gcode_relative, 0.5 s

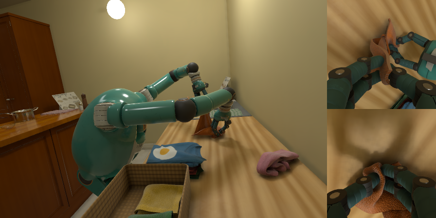R 560 88 813, -22 32 -92, -92 -39 8, 0, tips 0 -10 147, 12 7 149, -12 7 147. L 496 164 957, 23 -24 -94, 66 -67 34, 0, tips 0 9 146, 12 -5 147, -12 -3 147. Base. Camera 512 -887 1156, -24 95 -18, 97 22 -12

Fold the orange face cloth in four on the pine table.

T1 G91 G1 X0.0 Y0.0 Z0.0 A0.0 B0.0 C0.0 S36.9
T1 M100 (thumb) 0.0 -25.7 3.7
T1 M100 (index) 0.0 26.5 2.7
T1 M100 (middle) 0.0 28.8 2.4
